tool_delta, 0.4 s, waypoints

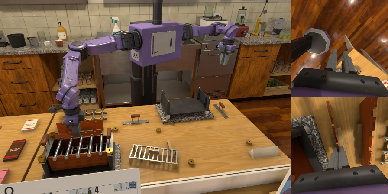R -318 578 676, 0 100 1, -15 -1 99, 5. L 527 423 1219, 0 100 0, 59 0 -81, 18. Base. Camera 636, 0 49 87, 100 0 0

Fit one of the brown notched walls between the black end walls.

R496502483500500500496 L500500500 B500500500
